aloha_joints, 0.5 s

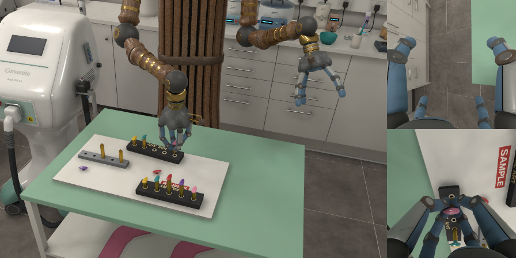R joints 34 26 -66 79 23 -90 107, 643 -131 876, 0 0 -100, 24 -97 0, 9, tips 0 -14 179, 15 0 179, 0 15 180, -13 0 178. L joints 18 -1 2 120 1 -84 87, 625 440 1079, 54 19 -82, 31 -95 -2, 195, tips 0 110 179, 110 0 179, 0 -110 179, -110 0 179. Torso joints 618. Base. Camera 1797 -212 1721, -83 11 -55, 10 99 4
[0.321, -0.019, 0.035, 2.097, 0.009, -1.464, 1.527, 1.00, 0.000, 0.110, 0.179, 0.110, 0.000, 0.179, 0.000, -0.110, 0.179, -0.110, 0.000, 0.179, 0.587, 0.447, -1.154, 1.377, 0.404, -1.567, 1.859, 0.04, 0.000, -0.014, 0.179, 0.015, 0.000, 0.179, 0.000, 0.015, 0.180, -0.013, 0.000, 0.178, 0.618, 0.000, 0.000, 0.000]

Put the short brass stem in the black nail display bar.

[0.321, -0.019, 0.035, 2.098, 0.009, -1.464, 1.526, 1.00, 0.000, 0.110, 0.179, 0.110, 0.000, 0.179, 0.000, -0.110, 0.179, -0.110, 0.000, 0.179, 0.577, 0.444, -1.152, 1.345, 0.402, -1.538, 1.877, 0.00, 0.000, 0.002, 0.169, -0.007, 0.000, 0.165, 0.001, -0.010, 0.164, 0.005, 0.001, 0.166, 0.618, 0.000, 0.000, 0.000]
